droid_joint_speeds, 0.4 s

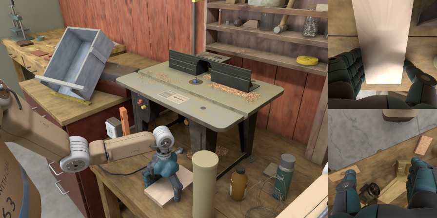R joints 57 16 61 19 -117 -80, 664 -241 308, 0 0 -100, 0 100 0, 156, tips 0 -96 181, 43 93 184, 14 93 184, -14 93 184, -43 93 184. L joints 23 19 70 -162 93 -65, 523 360 26, -1 2 -100, 43 -90 -2, 117, tips 0 75 180, 43 -67 183, 14 -67 183, -14 -67 183, -43 -67 183. Torso joints 563. Camera 306 -434 869, 24 84 -48, 95 -30 -5

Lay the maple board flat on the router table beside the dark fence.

[0.00, 0.00, 0.01, 0.00, -0.01, 0.00, 0.00, 0.000, 0.000, 0.000, 0.000, 0.000, 0.000, 0.000, 0.000, 0.000, 0.000, 0.000, 0.000, 0.000, 0.000, 0.000, -0.11, 0.04, 0.33, 0.07, 0.13, 0.09, 0.37, 0.000, -0.055, -0.005, 0.000, 0.026, 0.001, 0.000, 0.026, 0.001, 0.000, 0.026, 0.001, 0.000, 0.026, 0.003, 0.000]
